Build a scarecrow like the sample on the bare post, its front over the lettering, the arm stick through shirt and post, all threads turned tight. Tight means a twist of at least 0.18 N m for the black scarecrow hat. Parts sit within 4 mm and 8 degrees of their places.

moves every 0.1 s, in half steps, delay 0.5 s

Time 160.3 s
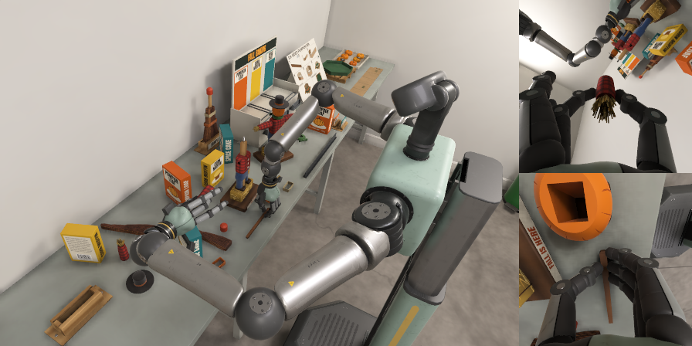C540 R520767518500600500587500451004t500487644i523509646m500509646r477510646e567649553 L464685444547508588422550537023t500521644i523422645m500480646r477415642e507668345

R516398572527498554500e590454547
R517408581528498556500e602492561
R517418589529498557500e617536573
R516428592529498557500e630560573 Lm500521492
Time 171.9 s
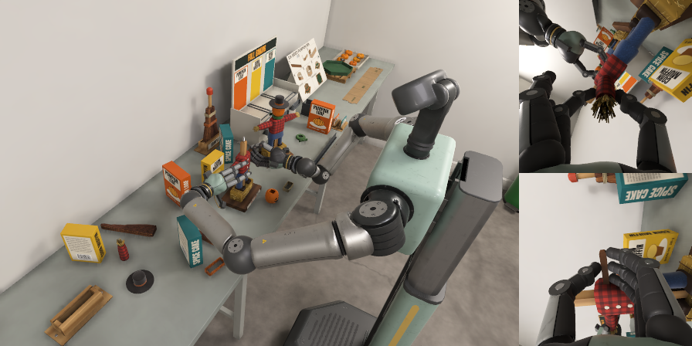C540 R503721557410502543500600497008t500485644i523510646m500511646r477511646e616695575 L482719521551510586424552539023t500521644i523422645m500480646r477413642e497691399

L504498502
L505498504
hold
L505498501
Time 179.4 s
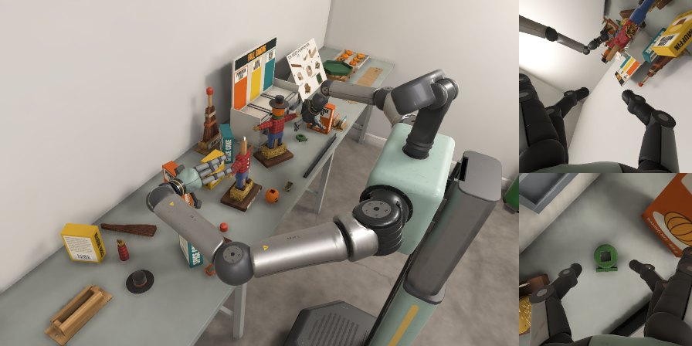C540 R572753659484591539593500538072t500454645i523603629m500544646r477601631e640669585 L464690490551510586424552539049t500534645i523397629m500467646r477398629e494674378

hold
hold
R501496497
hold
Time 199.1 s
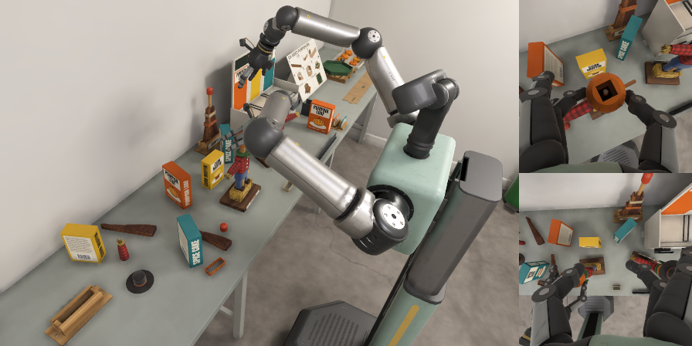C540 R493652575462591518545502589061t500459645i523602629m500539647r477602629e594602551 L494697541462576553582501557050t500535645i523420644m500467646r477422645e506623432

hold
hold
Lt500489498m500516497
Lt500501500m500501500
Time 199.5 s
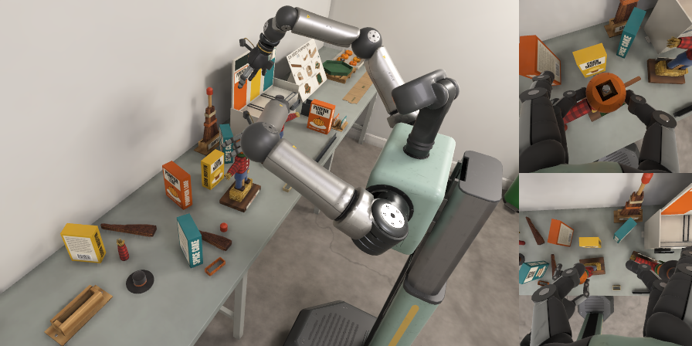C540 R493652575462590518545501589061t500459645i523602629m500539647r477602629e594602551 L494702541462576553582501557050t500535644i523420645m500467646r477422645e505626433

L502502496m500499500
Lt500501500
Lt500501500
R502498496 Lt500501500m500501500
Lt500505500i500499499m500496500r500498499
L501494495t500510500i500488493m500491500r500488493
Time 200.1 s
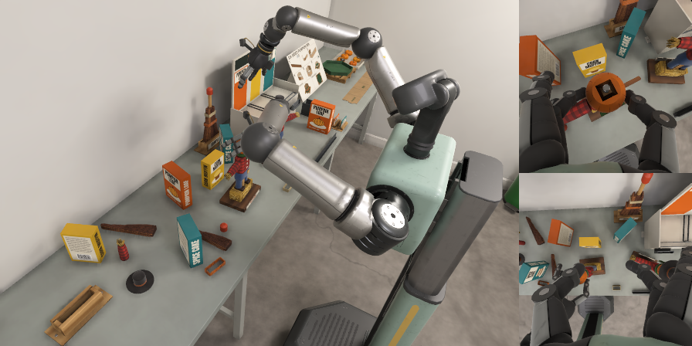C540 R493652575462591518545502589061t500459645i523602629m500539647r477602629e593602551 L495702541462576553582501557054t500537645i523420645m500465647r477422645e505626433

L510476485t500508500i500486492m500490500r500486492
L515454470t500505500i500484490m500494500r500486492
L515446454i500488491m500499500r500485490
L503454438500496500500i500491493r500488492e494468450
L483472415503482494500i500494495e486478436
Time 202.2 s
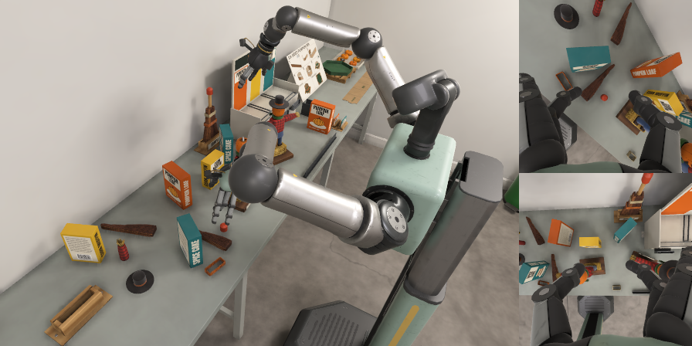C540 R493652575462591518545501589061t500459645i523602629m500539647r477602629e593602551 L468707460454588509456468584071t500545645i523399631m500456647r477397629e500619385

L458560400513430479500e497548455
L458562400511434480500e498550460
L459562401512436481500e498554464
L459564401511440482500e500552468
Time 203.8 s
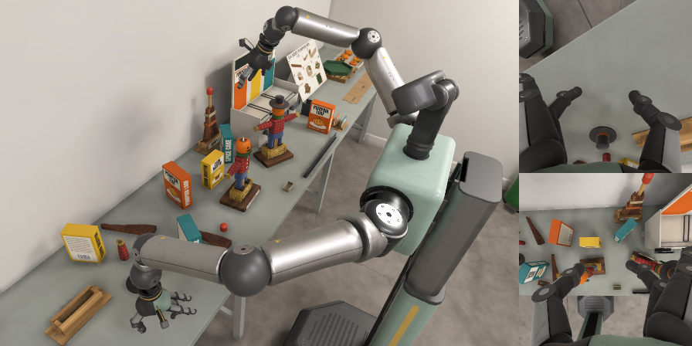C540 R493652574462591518545501589061t500459645i523602629m500539647r477602629e594602551 L436753385500600500412500452071t500545645i523399631m500456647r477397629e499652357

L506496506
hold
hold
hold
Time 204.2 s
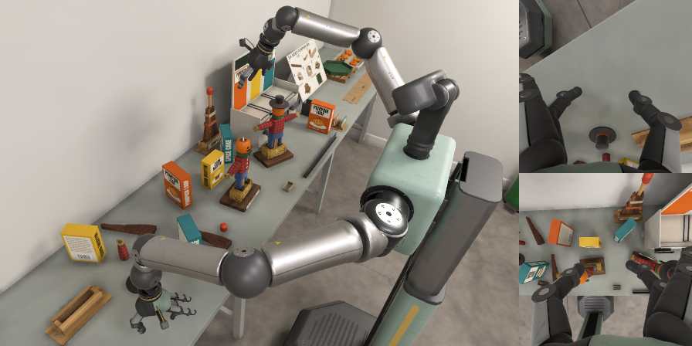C540 R493652575462591518545501589061t500459645i523602629m500539647r477602629e593602551 L436753386500600500412500452071t500545645i523399631m500456647r477397629e499652357

hold
B504498500
B512493500
B523486501
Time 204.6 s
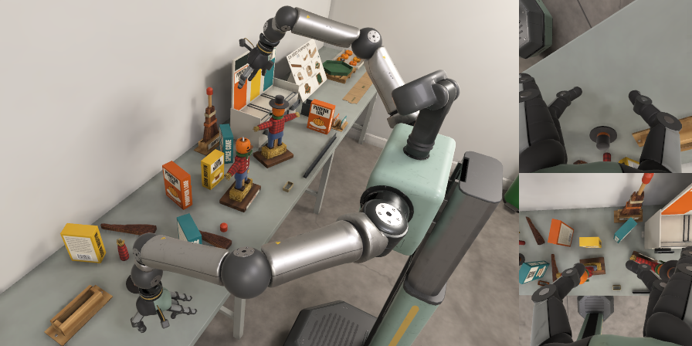C540 R493652575462591518545501589061t500459645i523602629m500539647r477602629e594602551 L437753386500600500412500452071t500545645i523399631m500456647r477397629e499652357

B533480502
B541475502
B546472501
B549471501
B547472502
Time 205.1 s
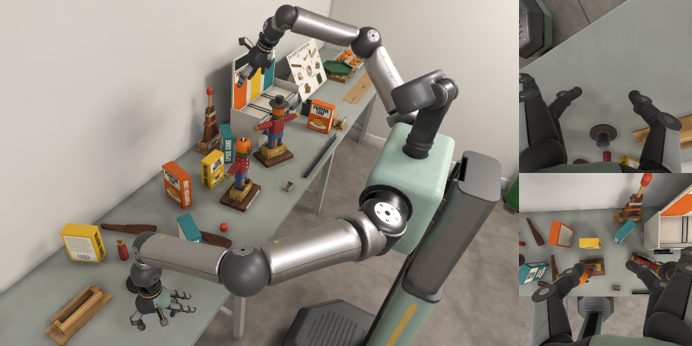C540 R491651578461590519545501589061t500459645i523602629m500539647r477602629e590602556 L434753390500600500412500452071t500545645i523399631m500456647r477397629e496652363

B543474502
B537478501
B529483501
B518489501
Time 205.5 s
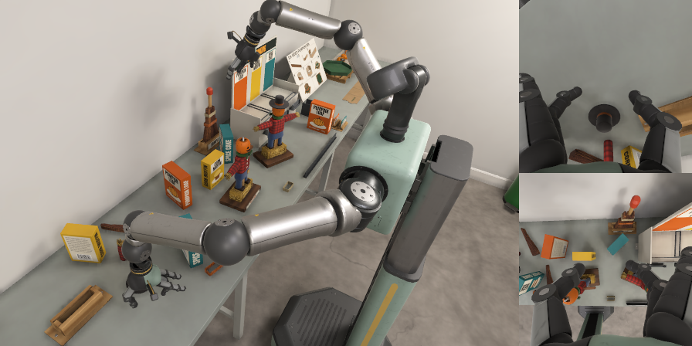C540 R478653599462591518545502589061t500459645i523602629m500539647r477602629e578602575 L423753410500600500413500452071t500545645i523399631m500456647r477397629e485652382

B508495500
hold
hold
hold
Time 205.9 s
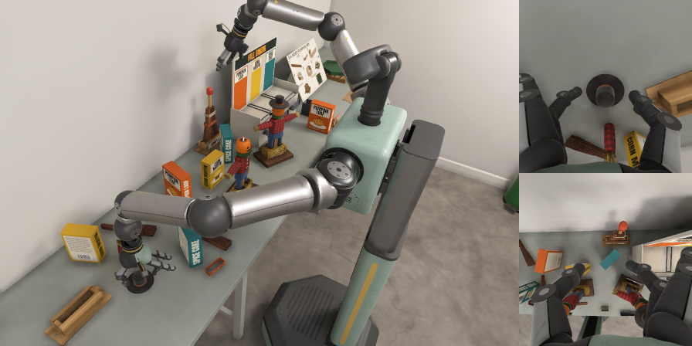C540 R468652615462591518545502590061t500459645i523602629m500539647r477602629e569602592 L413753426500600500413500451071t500545645i523399631m500456647r477397629e476652397

hold
hold
hold
hold
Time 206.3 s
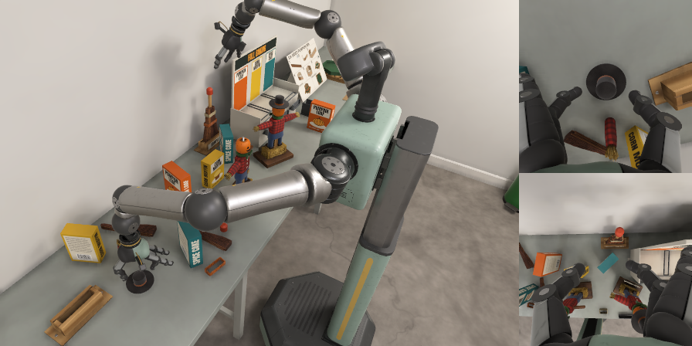C540 R468651615461590518544501590061t500459645i523602629m500539647r477602629e568601594 L413753427500600500413500451071t500545645i523399631m500456647r477397629e475652399

hold
hold
hold
Lt500504502i500501500m500496501r500503503
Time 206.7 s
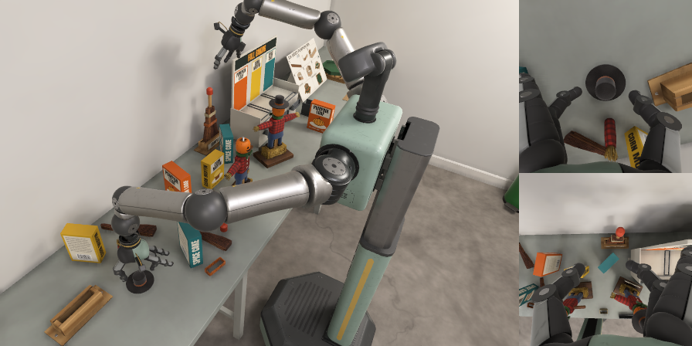C540 R466652617462591518545501590061t500459645i523602629m500539647r477602629e567602594 L412753428500600500413500451071t500545645i523399631m500456647r477397629e475652400

Lt500514503i500507505m500487502r500512509
Lt500522502i500517511m500479501r500522514
Lt500526499i500521512m500478500r500521513
Lt500517499i500516508r500518510
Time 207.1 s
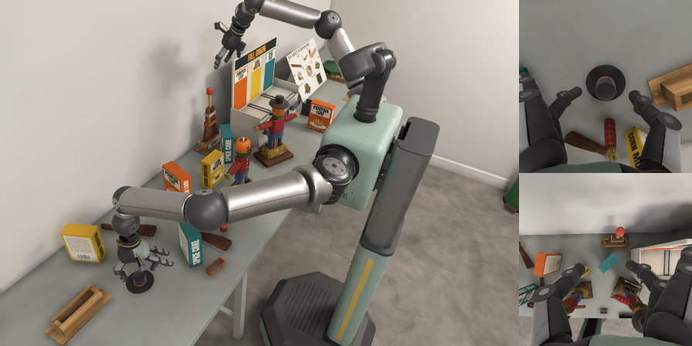C540 R467652616461590518545501590061t500459645i523602629m500539647r477602629e567602594 L412753427500600500413500451071t500545645i523399631m500456647r477397629e475652399

Lt500510498i500508502m500489498r500511505
Lt500507498m500494499
Lt500504499
L503496501t500501499i500500498m500500499r500502500
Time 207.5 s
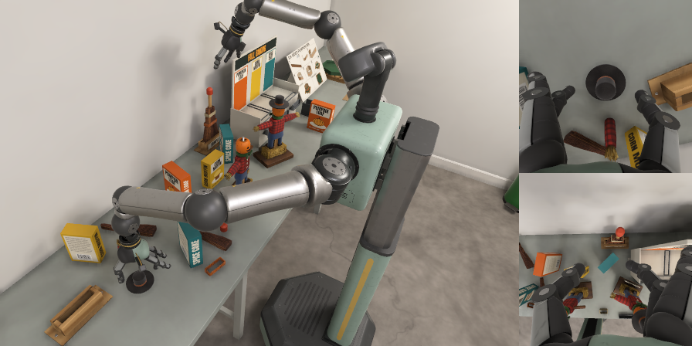C540 R467652616461591518545501590061t500459645i523602629m500539647r477602629e567602594 L412753427500600500413500451108t500564647i523417644m500438648r477415642e475652399

L501488506t500495500i500504500m500505500r500505500
L498478513t500491500i500508500m500509500r500508500
L497472515500502500500t500489500i500510500m500510500r500510500
L498472513t500490500i500510500m500511500r500510500
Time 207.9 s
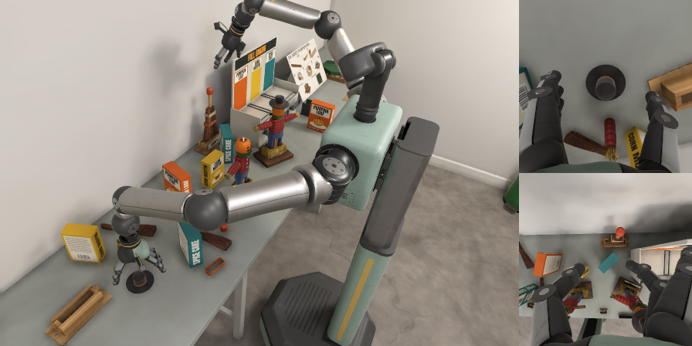C540 R467652616461591518545501590061t500459645i523602629m500539647r477602629e567602594 L412753427500600500413500451126t500575645i523427647m500427647r477426647e475652399

L500482507t500492500i500510500m500511500r500510500
Lt500494500i500511500m500511500r500511500
Lt500494500i500511500m500511500r500511500
Lt500494499i500511500m500511500r500511500
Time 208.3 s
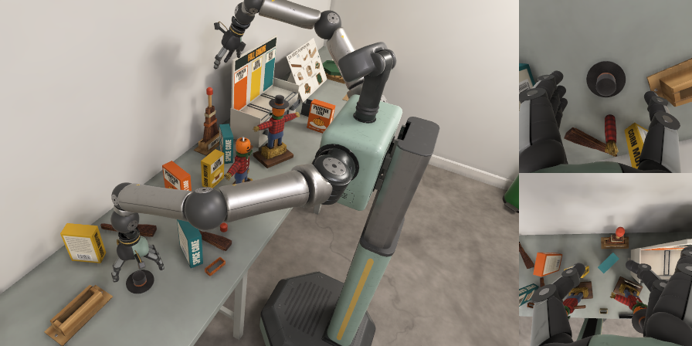C540 R467652616461591518545501590061t500459645i523602629m500539647r477602629e567602594 L411750429500600500412500452114t500567646i523434647m500435647r477435647e475651400

Lt500493499i500511500m500511500r500511500
Lt500492499i500511500m500511500r500511500
Lt500491500i500505500m500504500r500505500
Lt500491500i500505500m500504500r500505500
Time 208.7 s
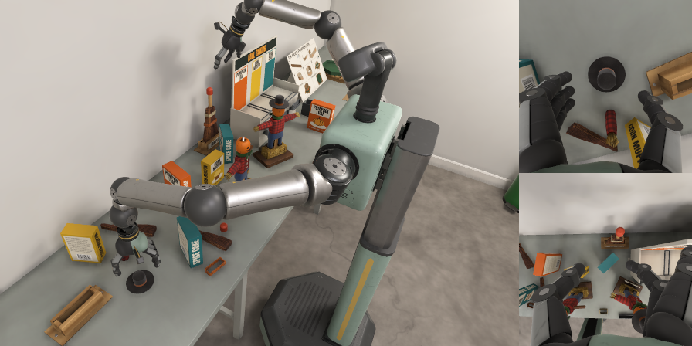C540 R467652616461591518545501590061t500459645i523602629m500539647r477602629e567602594 L411748430500600500412500452093t500559646i523447647m500448647r477447647e474650401

L503496501t500490500i500503500r500503500
Lt500500499i500501500r500501500
Lt500493499i500506499m500506499r500506499
Lt500499500i500501500m500501500r500501500
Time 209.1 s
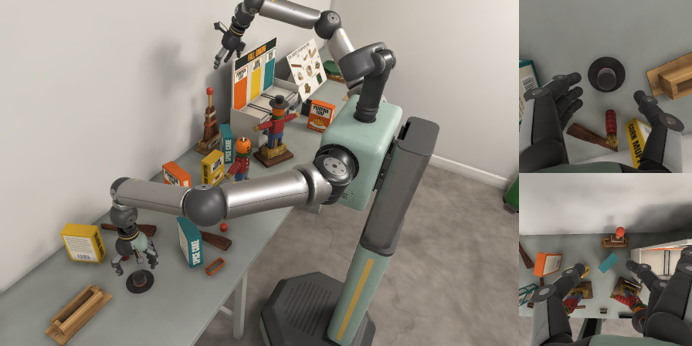C540 R467652616461591518545501590061t500459645i523602629m500539647r477602629e567602594 L411748430500600500412500452072t500550645i523459647m500460647r477459647e474650401

Lt500495500i500501500
L503498501t500494500i500502500m500501500r500502500
L499512503t500497500i500499500m500499500r500499500
L494528506
L494544506
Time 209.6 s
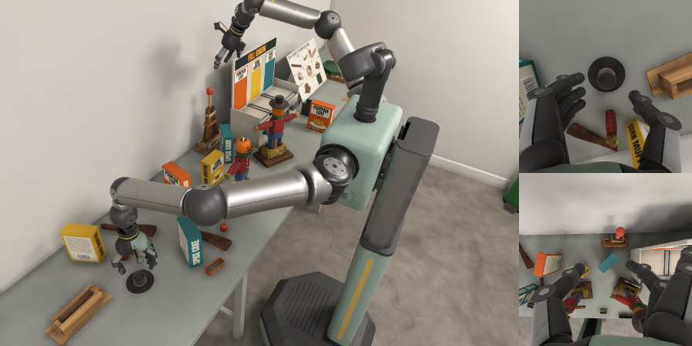C540 R467652616461591518545501590061t500459645i523602629m500539647r477602629e567602594 L411748430500600500412500452062t500543645i523463646m500464647r477463646e474650401

L498554504501500502500t500499500i500501500m500501500r500501500
L503554501t500495500i500505500m500505500r500505500
L504546500t500492500i500509500m500509500r500509500
L503528498t500489500i500511500m500511500r500511500e494526510
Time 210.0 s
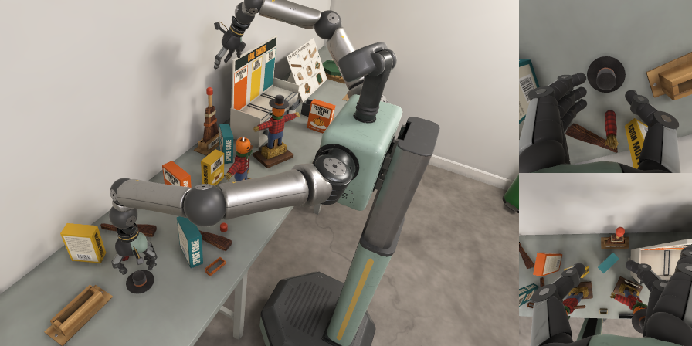C540 R467652616461590518545501590061t500459645i523602629m500539647r477602629e567602594 L410751431500600500412500452059t500540645i523463647m500463647r477463647e473652403

L503510498t500488500i500512500m500512500r500512500
Lt500489500i500505500m500506500r500505500
Lt500498500i500505500m500502500r500505500
Lt500497499i500501500m500504499r500501500
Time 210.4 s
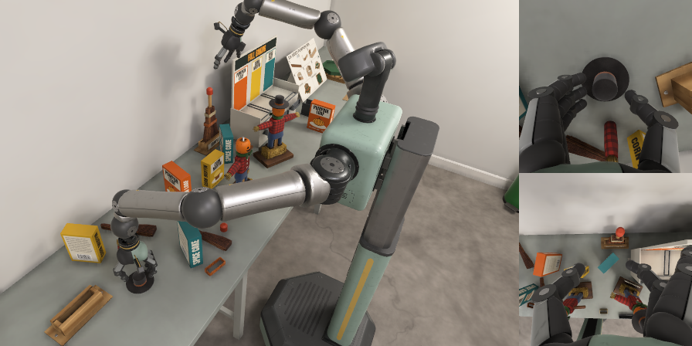C540 R467652616461591518544501590061t500459645i523602629m500539647r477602629e567602594 L409762431500600500412500452052t500537645i523466647m500466647r477466647e472657406

Lt500489496i500506498m500510497r500506498
Lt500479493i500510497m500514496r500510497
Lt500476491i500511496m500516495r500511496
Li500509498m500519495r500509498
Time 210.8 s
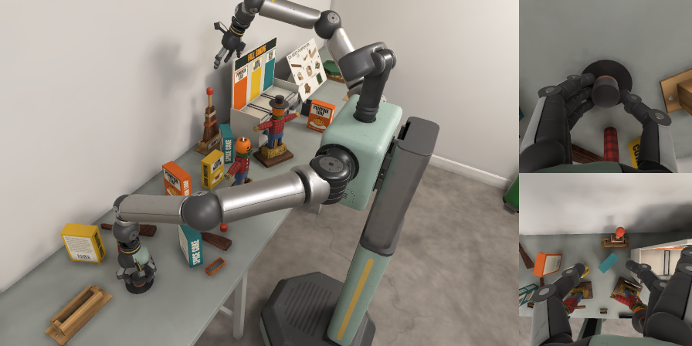C540 R467652616461590518545501590061t500459645i523602629m500539647r477602629e567602594 L409764431500600500412500452038t500528645i523475647m500473647r477475647e472659405

Lt500479492i500507498m500523493
hold
hold
L505470504505496501500t500480493m500523494
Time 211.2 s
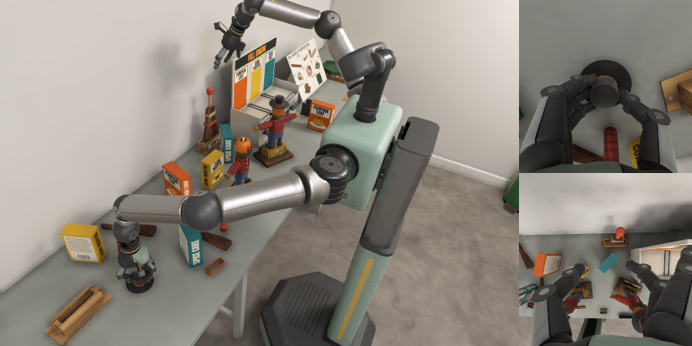C540 R467652616461591518545501590061t500459645i523602629m500539647r477602629e567602594 L409764431500600500412500452035t500524644i523482645m500471647r477483644e472659405

L508438509511492503500
L518412527517488502500t500481494i500505499m500522494r500505499
L531400545522486499500r500504499
L537398564521486497500t500482494
L543404574518488494500t500483494i500504499m500521494
L545410582513488495500t500484495r500503499
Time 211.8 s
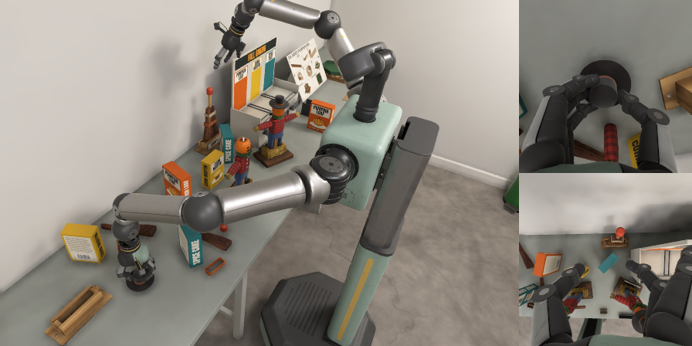C540 R466652616461591518544501590061t500459645i523602629m500539647r477602629e567602594 L410758432499600505414501449035t500524644i523483645m500471647r477484645e474657401

L546414584510490494500t500485495i500503499m500520495r500502499e500468507
L550416586509492492500t500486495e497450518
L552420590507492492500i500502499m500519495e493450527
L553424592503492494500t500486496e491450536
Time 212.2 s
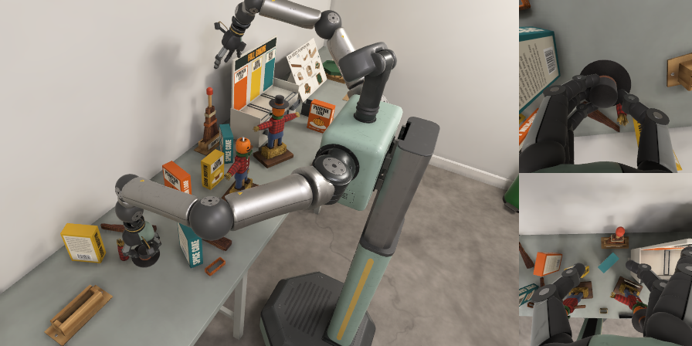C540 R467652616461591518545501590061t500459645i523602629m500539647r477602629e567602594 L418734447499598521420512441035t500524644i523483645m500472647r477484645e479651392

L554426593503492494500r500502499e490448543
L556432592500492493500e490448550
L557434594498490492500e489448557
L559436598497490495500e488450567
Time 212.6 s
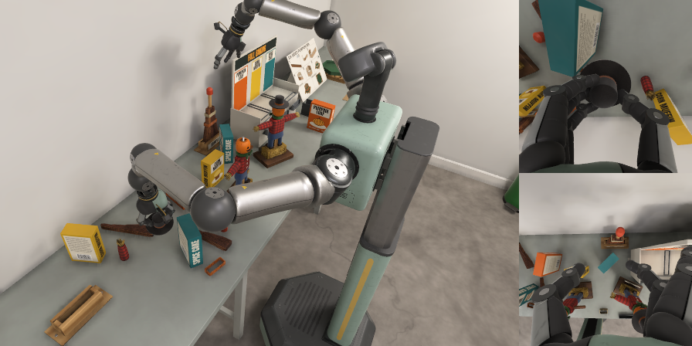C540 R467652616461591518545501590061t500459645i523602629m500539647r477602629e567602594 L427719463502597526424518437035t500525644i523483645m500472647r477484645e479642394

L563438600497490495500e495440575
L564444599494490494500e498440584
L565446601493488495500e505438596
L568450602489486497500e510440605
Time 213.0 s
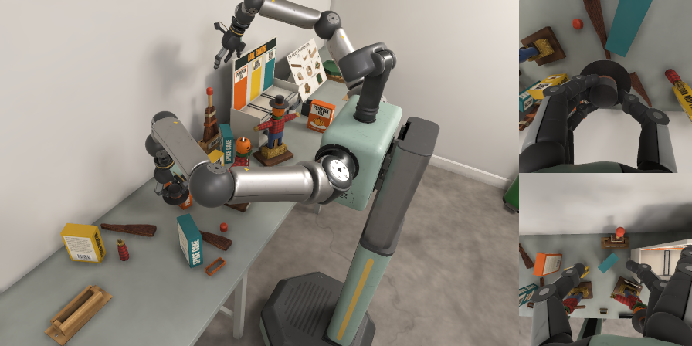C540 R467652616461591518545501590061t500459645i523602629m500539647r477602629e567602594 L439704484505596526430522432035t500525645i523483645m500472647r477484645e478631404

L572452600487484498500e518444614
L577460596484482500500e532442623
L579466593479478503500e548442631
L576476576478476506500e556450625
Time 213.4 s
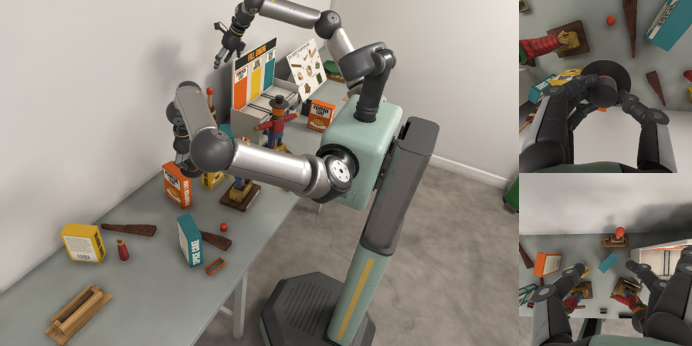C540 R467652617461591518545501590061t500459645i523602629m500539647r477602629e567602594 L454691508506598521437520425035t500525645i523483645m500472647r477484645e477618421

L570486557480476509500e559460607
L542494529488484507500e538478566
hold
hold
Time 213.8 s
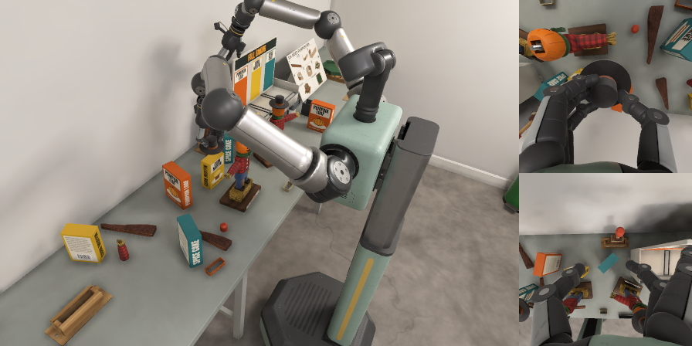C540 R467652617461591518545501590061t500459645i523602629m500539647r477602629e567602594 L470683529504600508449508414035t500525645i523483645m500472647r477484645e484604446

hold
hold
hold
hold
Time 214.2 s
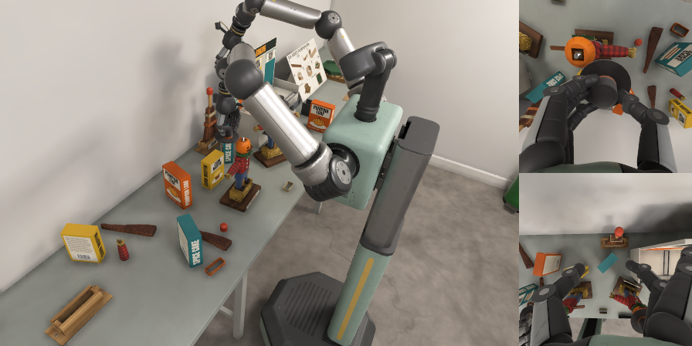C540 R467652617461590518545502590061t500459645i523602629m500539647r477602629e567602594 L477682535499600500458500409035t500525645i523483645m500472647r477484645e493599461

L503498498500500500500
hold
hold
L500498496
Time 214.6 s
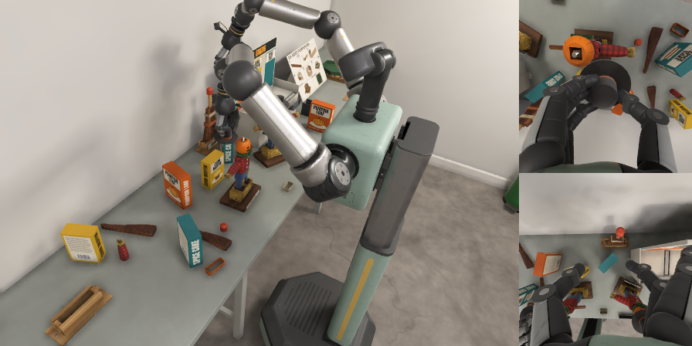C540 R467652617461591518544501590061t500459645i523602629m500539647r477602629e567602594 L477682534500600500457500410035t500525645i523483645m500472647r477484645e492599460

L499498494
hold
hold
L506498499
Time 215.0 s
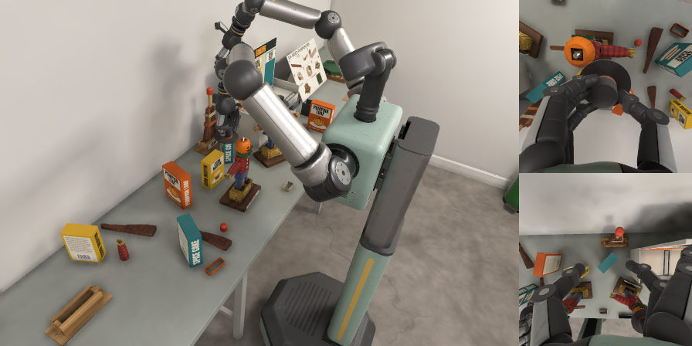C540 R467652617461591518545501590061t500459645i523602629m500539647r477602629e567602594 L477682535500600500457500410035t500525645i523483645m500472647r477484645e492599460

L525498507
L547498517
L562498524
L566500526
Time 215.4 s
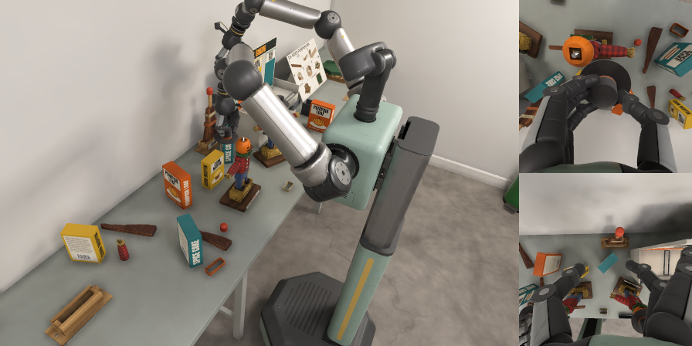C540 R467652617461591518545501590061t500459645i523602629m500539647r477602629e567602594 L477682534500600500457500410035t500525645i523483645m500472647r477484645e492599460

L550510519
L532520511
L514524504
L503522498
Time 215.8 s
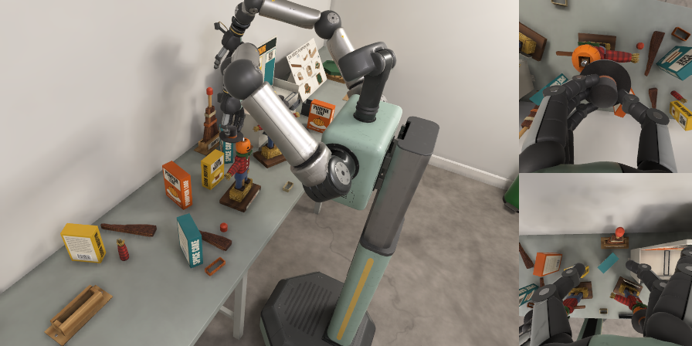C540 R467652617461591518545501590061t500459645i523602629m500539647r477602629e567602594 L487682538499600500457500410035t500525645i523483645m500472647r477484645e494598463

L502514496
hold
L501512497
Lt500485495m500520494
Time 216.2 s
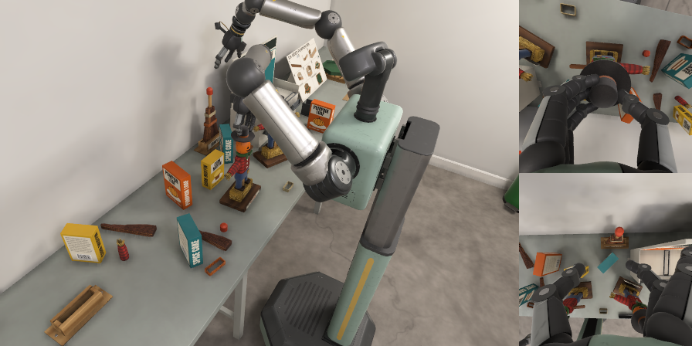C540 R467652617461590518545502590061t500459645i523602629m500539647r477602629e567602594 L493686541499600500457500410035t500525645i523483645m500472647r477484645e493600466

hold
hold
L501508497
L501504497t500482494i500503499r500503499
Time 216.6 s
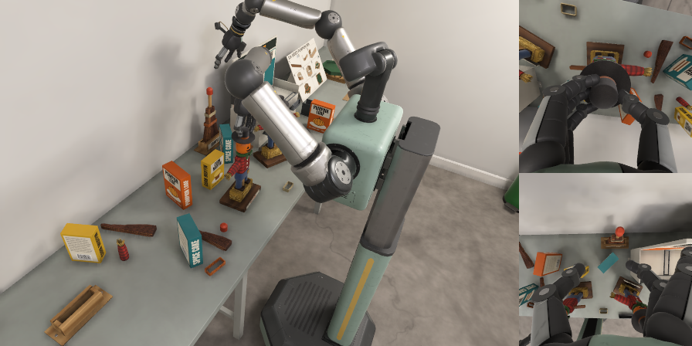C540 R467652617461590518545501590061t500459645i523602629m500539647r477602629e567602594 L493686541499600501458500409035t500525645i523483645m500472647r477484644e493601466

L502504496m500520495
L502502496
L500500496i500503500
hold
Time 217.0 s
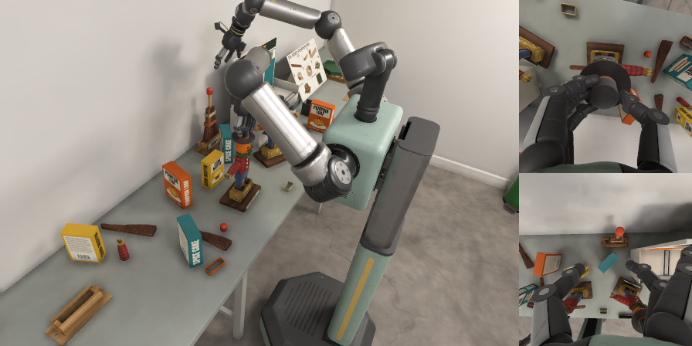C540 R467652617461590518545501590061t500459645i523602629m500539647r477602629e567602594 L493686541500600501458500409035t500525644i523484644m500472647r477484644e493601466

L500500496
L498498497
hold
L500498500t500484495
hold
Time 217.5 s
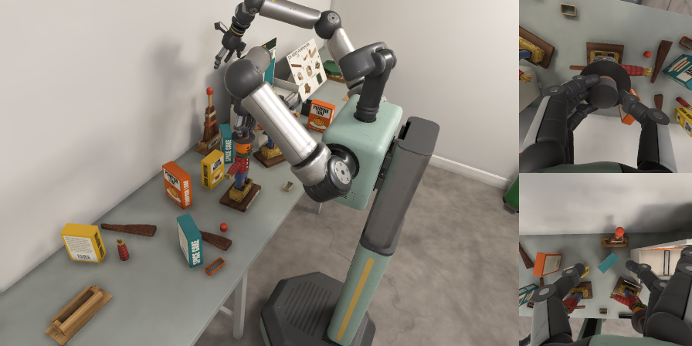C540 R467652617461591518545502590061t500459645i523602629m500539647r477602629e567602594 L493686541500600500457500409035t500525644i523483645m500472647r477484644e493601466

L502500499
L502502499t500485495i500502499r500502499
L503504498r500502500
L501506497
